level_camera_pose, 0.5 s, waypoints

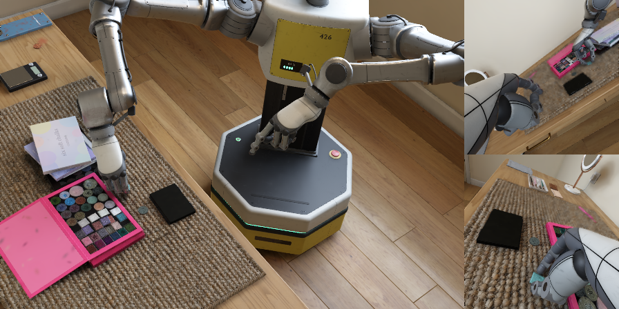R -185 1303 1094, 19 98 6, 22 2 -98, 6, tips 16 35 134, 17 66 135, 7 47 80, -11 43 71. L 197 1134 1098, -14 99 -10, 78 17 61, 0, tips 27 -85 102, 31 -119 131, 6 -44 71, -10 -41 63. Camera 1319, 5 73 68, 100 -8 0
R454826523519598506522502402006t500500500i500500500m500500500r500500500 L549784525486599490578517561000t500500500i500500500m500500500r500500500

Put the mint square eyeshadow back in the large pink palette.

R454825523519598506520502402000t501505500i500496500m500500499 L549784525486598489578518560000m500500499
